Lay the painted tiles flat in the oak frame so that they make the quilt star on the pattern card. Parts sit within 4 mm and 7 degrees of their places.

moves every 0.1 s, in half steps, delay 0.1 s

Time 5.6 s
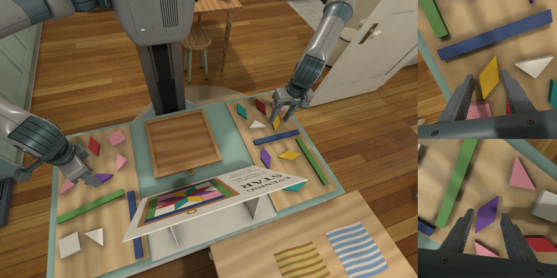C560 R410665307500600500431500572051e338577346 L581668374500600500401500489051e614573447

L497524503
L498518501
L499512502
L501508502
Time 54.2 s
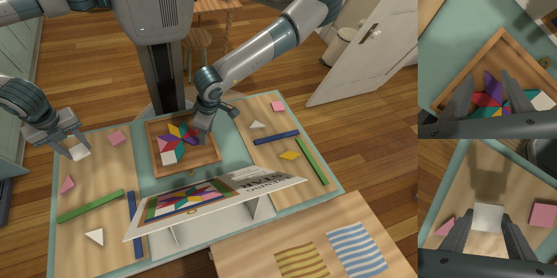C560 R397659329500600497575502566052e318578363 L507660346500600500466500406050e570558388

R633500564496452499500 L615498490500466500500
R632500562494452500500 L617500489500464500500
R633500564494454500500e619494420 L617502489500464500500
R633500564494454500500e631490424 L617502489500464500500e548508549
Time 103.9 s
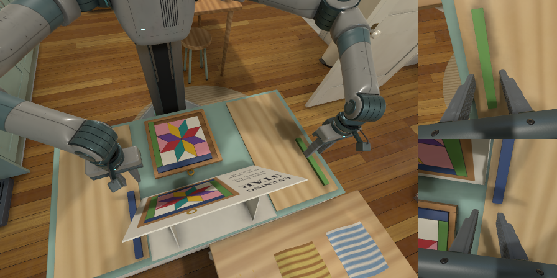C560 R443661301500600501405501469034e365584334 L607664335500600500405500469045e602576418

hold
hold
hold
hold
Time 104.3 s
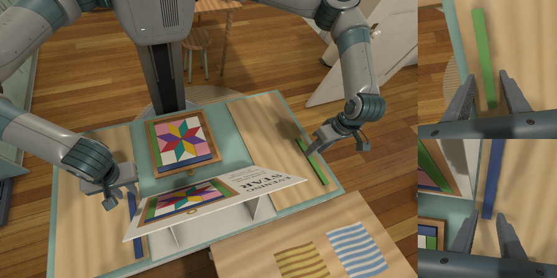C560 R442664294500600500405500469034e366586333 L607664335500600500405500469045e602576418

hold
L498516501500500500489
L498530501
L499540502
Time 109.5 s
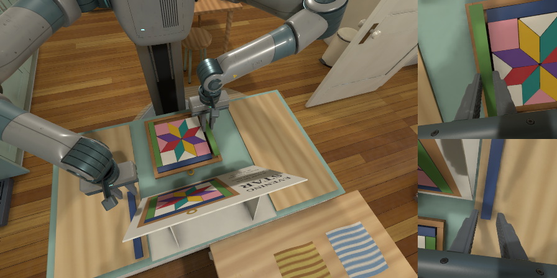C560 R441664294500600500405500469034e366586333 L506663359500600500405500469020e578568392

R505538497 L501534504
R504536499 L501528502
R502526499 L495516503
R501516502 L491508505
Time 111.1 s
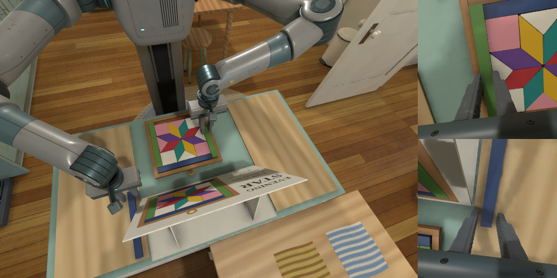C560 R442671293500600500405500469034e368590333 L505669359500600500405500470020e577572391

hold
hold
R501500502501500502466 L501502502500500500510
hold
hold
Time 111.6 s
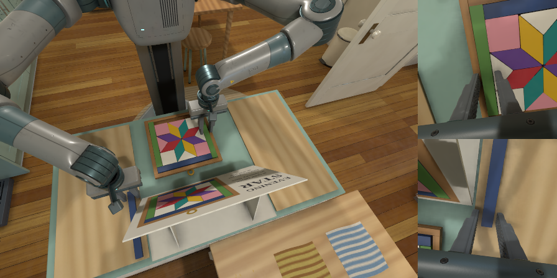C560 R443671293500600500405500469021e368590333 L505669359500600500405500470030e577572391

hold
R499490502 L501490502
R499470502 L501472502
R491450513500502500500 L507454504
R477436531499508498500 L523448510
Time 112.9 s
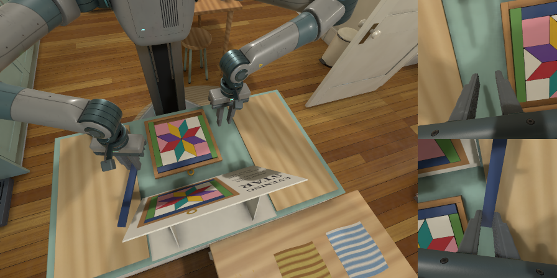C560 R444659315500600499400500501020e363583334 L522659363500600499405500470030e592566406

R567502604502552499500 L585498523
R569502604500552500500 L585494523
R571502603500552500500 L585490523
R573500603500552500500 L585488523
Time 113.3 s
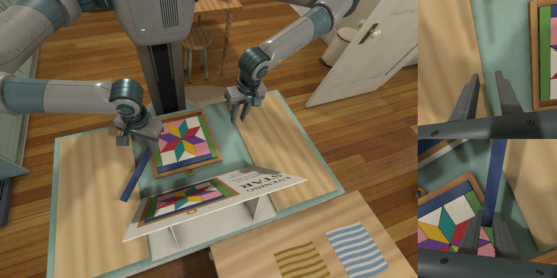C560 R455659331500600500405500530020e372584332 L536659366500600499405500470030e600566418

R575500602502552499500 L583486523
R575500602502552499500e601502492 L583486523e531494570
R576502600500552500500 L583486523
R576502600500550500500 L582488521
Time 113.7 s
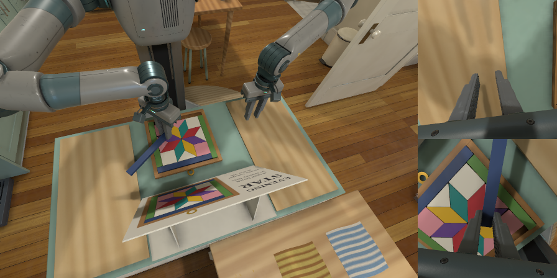C560 R469659349499600500419500559020e387585329 L551656370500600499405499470030e607566430

R576502600499550498500 L582488521
R578502599499552498500 L584486521
R578506599499552498500 L576488521
R578514599499552498500 L563490518
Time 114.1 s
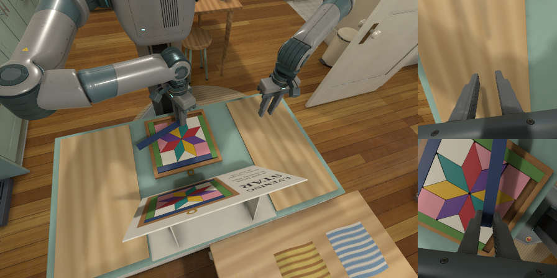C560 R482659365499600500439500579020e405586329 L565654373500600499405499470030e612567442

R572522591499548498500 L543494513
R559526575500540500500
R541522553502528499500
R522514529 L500498500
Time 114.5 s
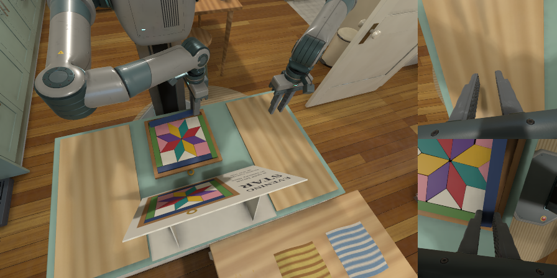C560 R494661379499600499463500593020e424590333 L574653375500600499405499470030e614568448

hold
R500502506499502498500
hold
hold
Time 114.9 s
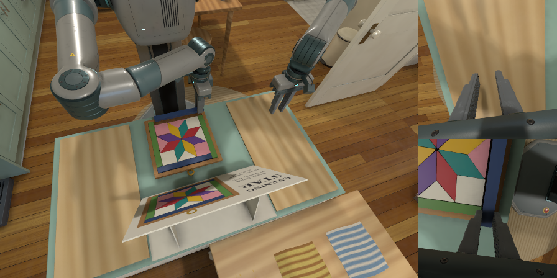C560 R497663383500600500469500595020e428592334 L574653375500600500405500470030e614568448

R498502501
R498502501
hold
R496502499 L496500501
L494500502
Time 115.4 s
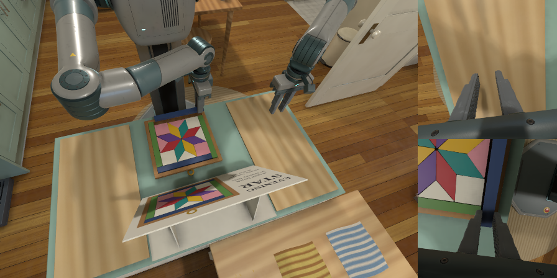C560 R497663383500600500469500595020e428592334 L574653375500600499405500470030e614568448

R496502499
hold
L496500501
hold
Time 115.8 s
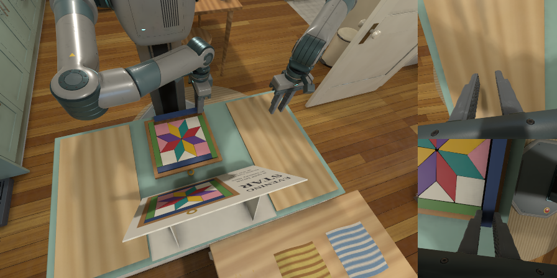C560 R497663382500600500469500595020e428592334 L574653375500600499405500470030e614568448

hold
R489516499
R483530498
R481534499
R487528497
R493516496 L498500501
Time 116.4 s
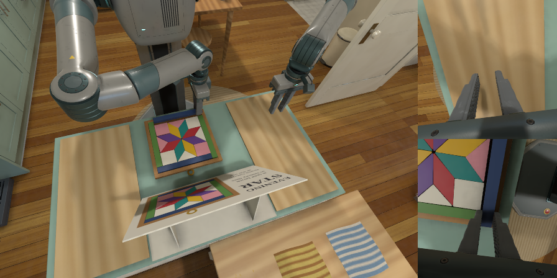C560 R495667382500600500469500595020e426594334 L574653375500600499405500470030e614568448

R494508493
R497506495
R497506495
R498506499
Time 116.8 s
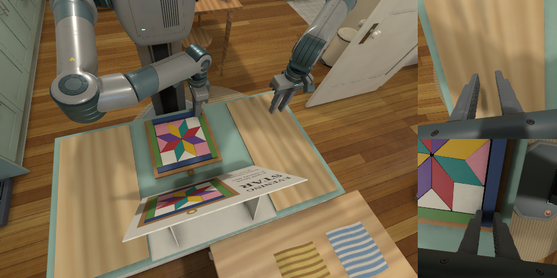C560 R495668381499600500469500595020e425595334 L574652375500600499405500470030e614568448

R498506501
hold
hold
hold
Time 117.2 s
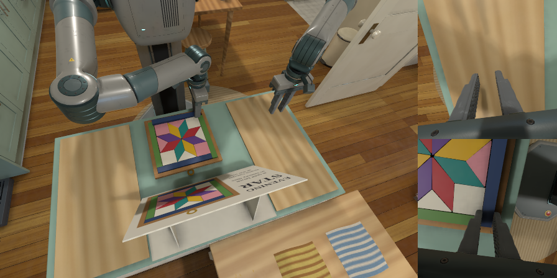C560 R494669381499600500469500595020e425596334 L574653375500600499405500470030e613568448

R498502501499500498510
hold
hold
hold
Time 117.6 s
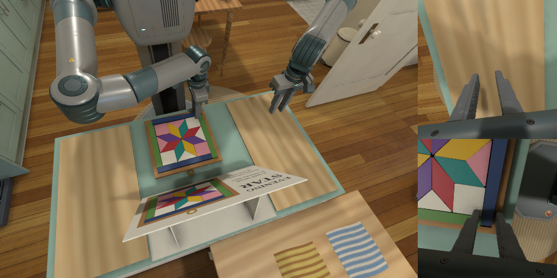C560 R494669381499600499469500595030e425596334 L574653375500600500405500470030e613568448

R499498502
R499482502e499478496
R496462499
R477448485
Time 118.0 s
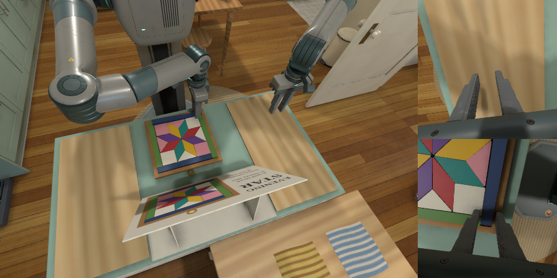C560 R494668381500600500469500595030e425595334 L574653375500600500405500470030e614568448

R455448471
R426460449
R408474434
R395484425
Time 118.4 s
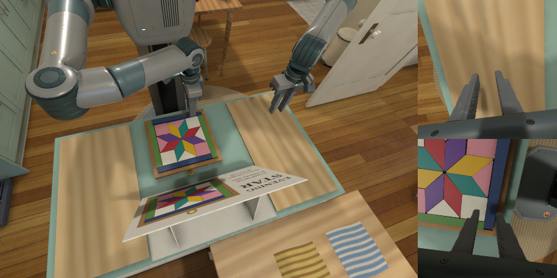C560 R487660376500600499469501595030e418589331 L574653375500600499405500470030e614568448

R390486422
R390482422
R390478422
R390474422e358468509
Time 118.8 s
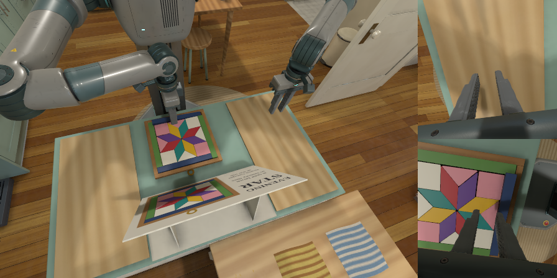C560 R472658365500600500469500595030e396586329 L574652375500600499405500470030e614568448

R390472422
R390472422
R388472422
R390472420
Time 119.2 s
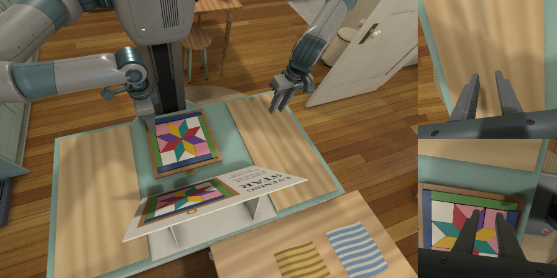C560 R453653351500600500469500595030e373582332 L574653375500600499405500470030e614568448

R388472422
R390472422e390478546
R390472422e397480548 Le498492492
R390470422e404482551
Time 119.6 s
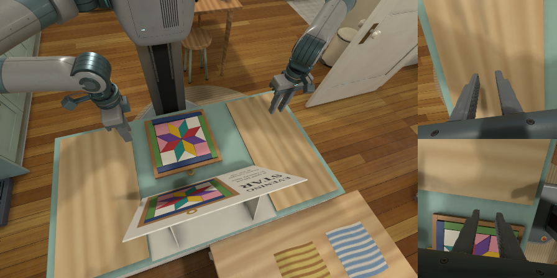C560 R435648338500600500469500595030e352580339 L574653375500600499405500470030e614568448

R392470423e415486547 Le498488494
R406478434e434492540
R426482449e451490532
R454490469e476496517
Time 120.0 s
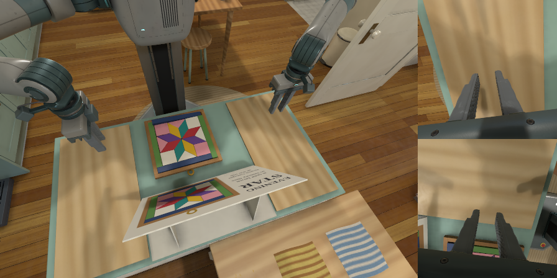C560 R418643326500600500469500595030e337577347 L573652375500600499405500470030e613567448

Re491500506
R493498496
hold
hold
hold
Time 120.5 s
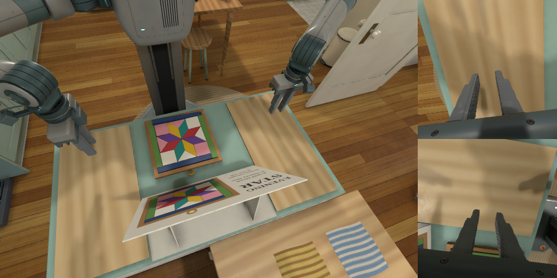C560 R414642323500600500469500595030e333577350 L574652375500600500405500470030e613567448

hold
hold
hold
R501500504
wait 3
R505506511500490500470
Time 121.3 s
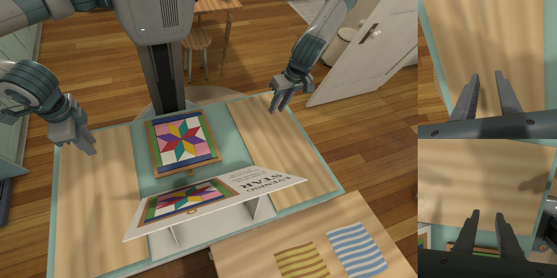C560 R415642323500600499469500595030e333577349 L574652375500600500405500470030e613567448

R511510520500480500500
R521516534500466500500
R530520542500458500500
R533522547500452500500
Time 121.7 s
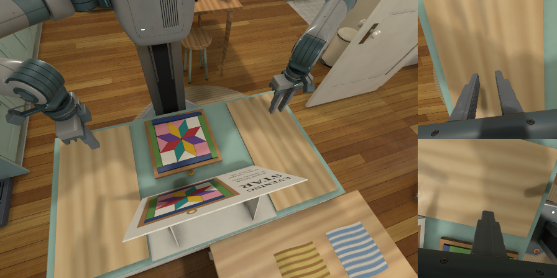C560 R417644326500600499458500591000e334578349 L574652375500600500405500470030e613567448

R536524548502450499500e528500482
R534524549502450499500e526504483
R534524551500450500500e532502481
R534524551500450500500
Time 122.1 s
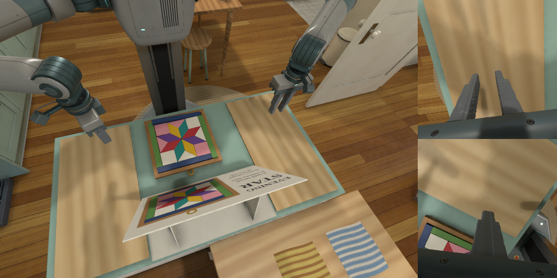C560 R423647334500600500435500576000e338579346 L574652375500600500405500470030e613567448

R534524551500450500500
R534522551502450499500
R534524551502450499500
R534524549500450500500
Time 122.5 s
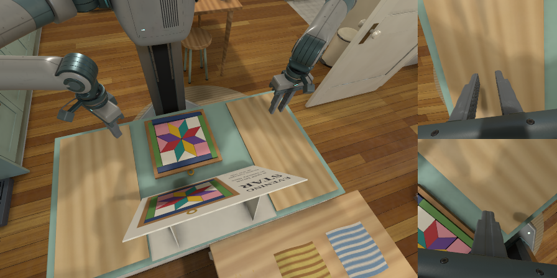C560 R428651342500600500417500555000e343580343 L574652375500600500405500470030e613567448

R534524549500450500500
R534524551500450500500
R532524551500450500500
R534524551500450500500
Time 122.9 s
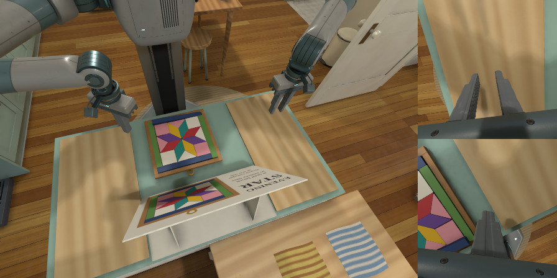C560 R434654349499600500405500530000e349583340 L574652375500600500405500470030e613567448

R532522549500450500500
R534520549502450499500e549508481
R534518549502450499500e549504481
R534516551502450499500e555502481
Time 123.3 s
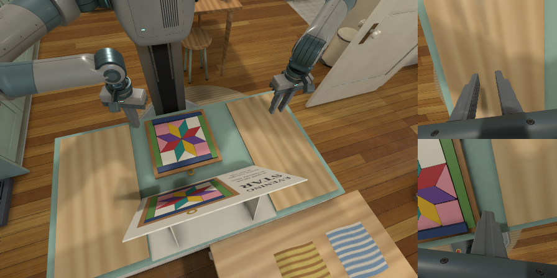C560 R440658357499600500400499502000e357586336 L574652375500600500405500470030e613567448

R534518549500450500500
R528520542500458500500
R521524534500466500500
R512518522
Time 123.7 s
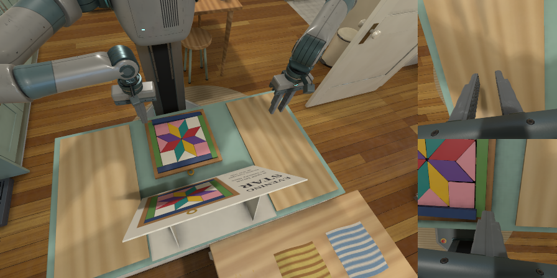C560 R445660364499600500403499476000e367587333 L574653375500600500405500470030e613567448

R505512511499490498500
R499504504499496498500
hold
R499502502
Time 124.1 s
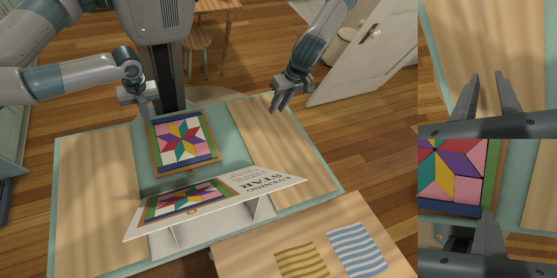C560 R447662366500600500405500470000e370588333 L574652375500600499405500470030e613567448

hold
R499510502
R498522501
R498532501
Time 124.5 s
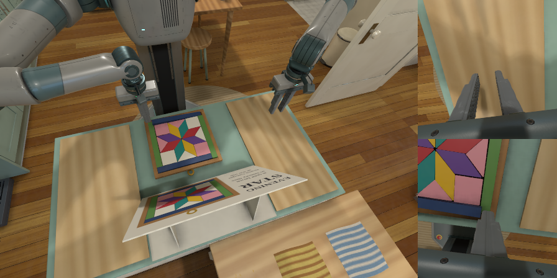C560 R447663366500600500405500469000e369589333 L574652375500600499405500470030e613567448

R498536501
R499530502
R501518504
R505508505
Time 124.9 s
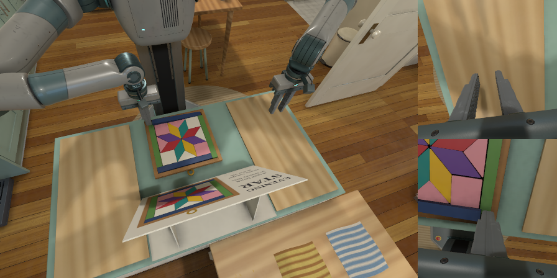C560 R447668366500600500405500470000e369592333 L574652375500600499405500470030e613567448

R507502504
R510502506
R509502504
R507502504
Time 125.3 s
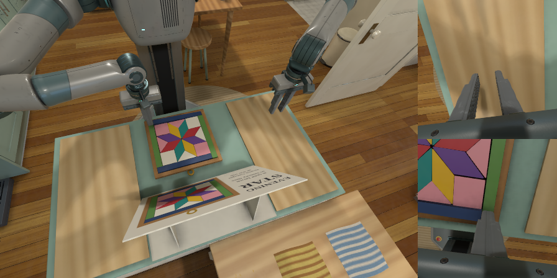C560 R448668366500600500405500470000e371593333 L574652375500600499405500470030e613567448

R505502505
hold
hold
R498496501
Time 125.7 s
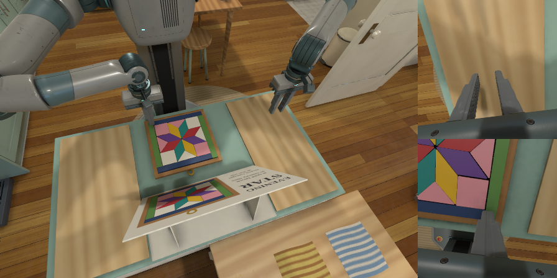C560 R449668367500600500405500470000e373593332 L574653375500600500405500470030e613567448

R494490500
R491486498
R494488500
R503492503
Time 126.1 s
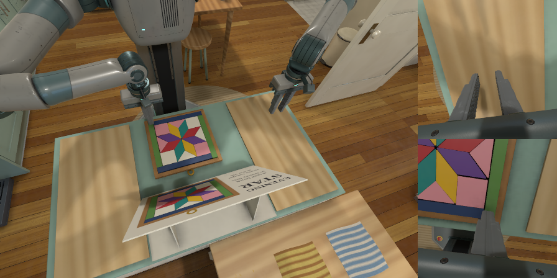C560 R449667367500600500405500470000e372593332 L574653375500600499405500470030e613567448

R519498509
R525506510
R521516509
R510522506
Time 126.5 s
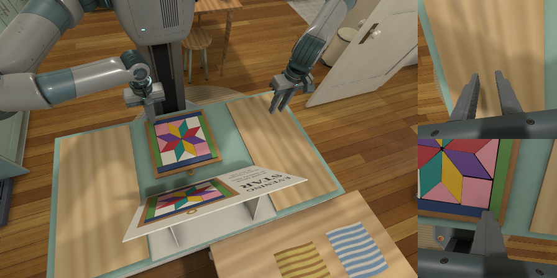C560 R452666368500600500405500469000e375592332 L574652375500600499405500470030e613567448

R501522502
R498518501
hold
hold
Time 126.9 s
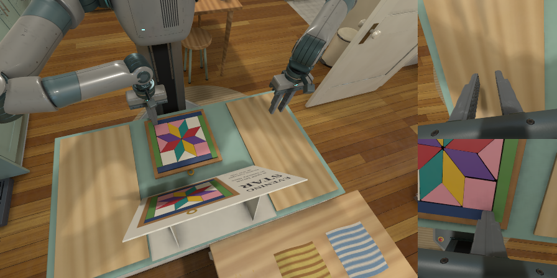C560 R452669368500600500405500470000e377595332 L574652375500600499405500470030e613567448

hold
R499480502e501476498
R499462502e501462496
R499460502
hold
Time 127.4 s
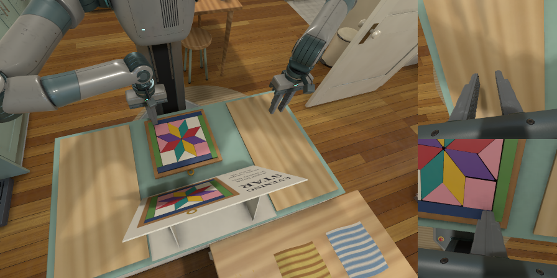C560 R452668368500600500405500470000e377593331 L574652375500600500405500470030e613567448

hold
hold
hold
hold
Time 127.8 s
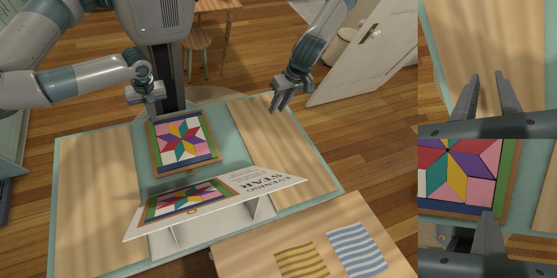C560 R452664368500600500405500470000e377590331 L574653375500600500405500470030e613567448

hold
R480484480500500500540
R461468456500500500540
R437460428500500500540
R422462411500500500521
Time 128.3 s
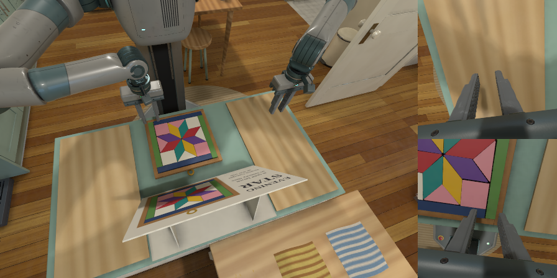C560 R449661364500600500405500469049e373588332 L574653375500600499405500470030e613567448

R411462400
R409456394
R407452392e389462548
R407450392e403462549
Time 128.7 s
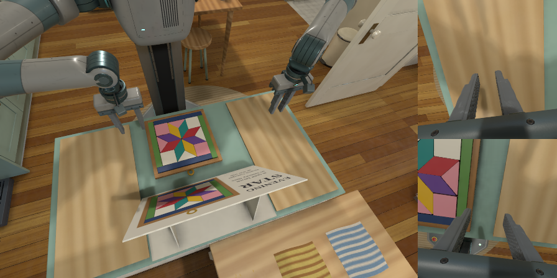C560 R436654348500600500405500469060e354583338 L574652375500600499405500470030e613567448

R407450392e413468548 Le499494496
R410450396e428476542
R422456409e447480535
R438468430
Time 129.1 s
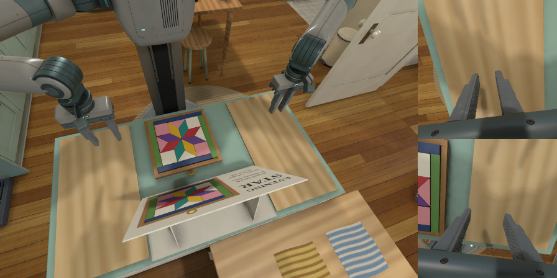C560 R421645331500600500405500469060e339578346 L574652375500600499405500470030e613567448

R461482456
R482488478
hold
hold
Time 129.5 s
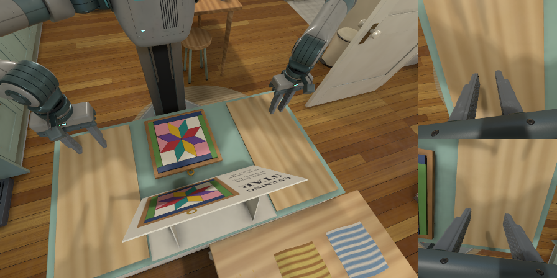C560 R415642324500600500405500469060e334576349 L574652375500600500405500470030e613567448

hold
hold
hold
hold
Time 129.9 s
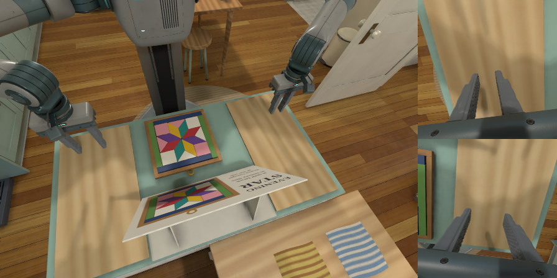C560 R415642323500600500405500469060e334576349 L574652375500600500405500470030e613567448

hold
hold
hold
hold
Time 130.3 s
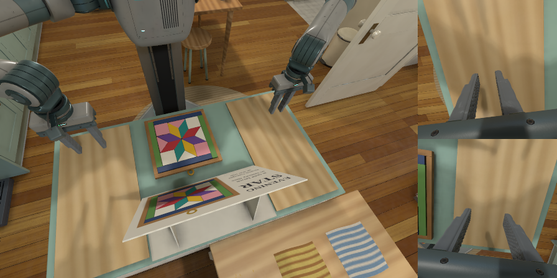C560 R415642323500600500405499469060e334576349 L574652375500600500405500470030e613567448

done
